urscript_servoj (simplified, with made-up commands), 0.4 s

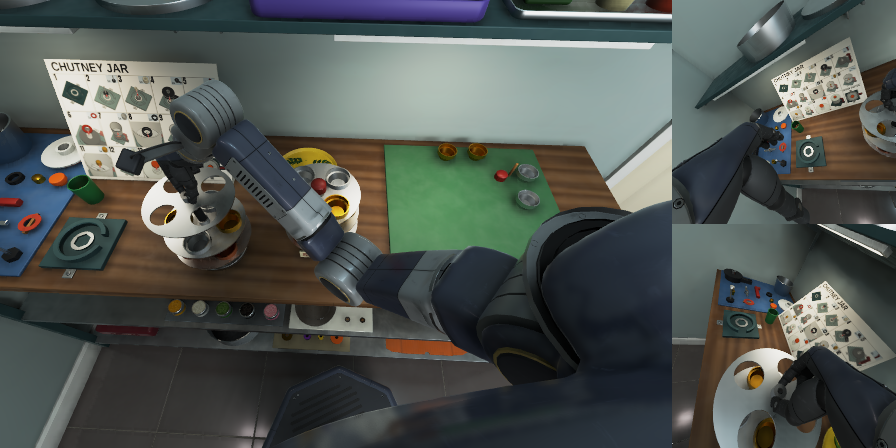R joints -24 48 -7 80 12 -89 9, 540 101 207, -8 15 -99, 88 48 0, 7, tips 17 31 124, 16 61 126, 7 45 63, -10 43 56, -22 41 51. L joints 69 88 -48 95 76 -97 19, 485 368 393, 0 0 -100, -100 0 0, 96, tips 15 12 123, 21 -106 124, 4 -106 125, -13 -107 122, -28 -104 102. Torso joints 648. Base. Head -22 57. Camera 99 -24 656, 50 -21 -84, -38 -92 0
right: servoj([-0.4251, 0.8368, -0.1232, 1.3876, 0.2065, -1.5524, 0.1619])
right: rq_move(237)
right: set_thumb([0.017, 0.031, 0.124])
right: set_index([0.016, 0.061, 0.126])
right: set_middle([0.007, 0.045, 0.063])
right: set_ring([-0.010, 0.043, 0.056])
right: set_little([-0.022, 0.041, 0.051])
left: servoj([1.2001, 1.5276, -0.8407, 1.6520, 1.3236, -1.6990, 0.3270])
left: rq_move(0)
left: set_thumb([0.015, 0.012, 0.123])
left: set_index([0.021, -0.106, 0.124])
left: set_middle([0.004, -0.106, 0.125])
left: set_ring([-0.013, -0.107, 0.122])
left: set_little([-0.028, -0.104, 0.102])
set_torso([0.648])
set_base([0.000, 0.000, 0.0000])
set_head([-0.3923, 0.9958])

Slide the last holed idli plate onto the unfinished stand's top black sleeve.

right: servoj([-0.4231, 0.8206, -0.1239, 1.3783, 0.2052, -1.5266, 0.1559])
right: rq_move(255)
right: set_thumb([0.018, 0.049, 0.118])
right: set_index([0.018, 0.044, 0.119])
right: set_ring([-0.011, 0.043, 0.056])
right: set_little([-0.021, 0.041, 0.052])
set_base([0.000, 0.000, 0.0003])
